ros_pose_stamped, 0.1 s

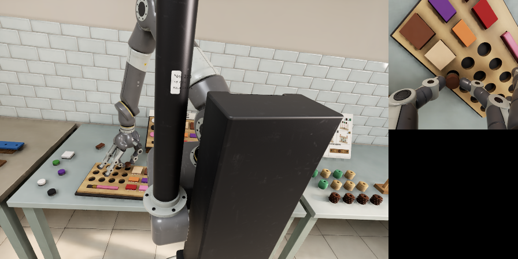R 449 265 60, -2 4 -100, -51 86 5, 24, tips 0 -26 176, 30 111 168, 0 21 178, -30 113 167. Base. Camera -347 206 689, 84 -27 -48, -24 -96 11
pose: {position: {x: 0.4489, y: 0.2650, z: 0.0603}, orientation: {x: 0.266, y: -0.964, z: -0.025, w: 0.006}}
gripper: {position: 0.0238}
thumb: {thumb_x: 0.0000, thumb_y: -0.0259, thumb_z: 0.1757}
index: {index_x: 0.0303, index_y: 0.1109, index_z: 0.1679}
middle: {middle_x: 0.0000, middle_y: 0.0212, middle_z: 0.1783}
ring: {ring_x: -0.0303, ring_y: 0.1130, ring_z: 0.1667}
base: {forward: 0.0000, left: 0.0000, turn_left: 0.000}

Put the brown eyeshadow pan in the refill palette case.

pose: {position: {x: 0.4492, y: 0.2661, z: 0.0571}, orientation: {x: 0.265, y: -0.964, z: -0.025, w: 0.006}}
gripper: {position: 0.0092}
thumb: {thumb_x: 0.0000, thumb_y: -0.0223, thumb_z: 0.1751}
index: {index_x: 0.0303, index_y: 0.1120, index_z: 0.1669}
middle: {middle_x: 0.0000, middle_y: 0.0158, middle_z: 0.1764}
ring: {ring_x: -0.0303, ring_y: 0.1168, ring_z: 0.1636}
